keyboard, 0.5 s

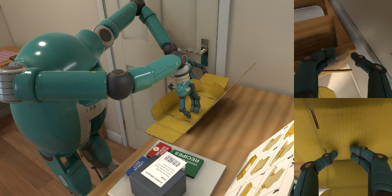R 131 604 874, 21 97 -14, 63 -2 78, 29, tips 0 -21 144, 12 24 143, -12 25 146. L 243 606 1170, 71 68 -20, 58 -40 70, 36, tips 0 27 146, 12 -26 147, -12 -26 147. Base. Camera 1503, -5 51 86, 100 9 0

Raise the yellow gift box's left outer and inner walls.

R> z6 L> a25 r69 s35 k1 q1 j5
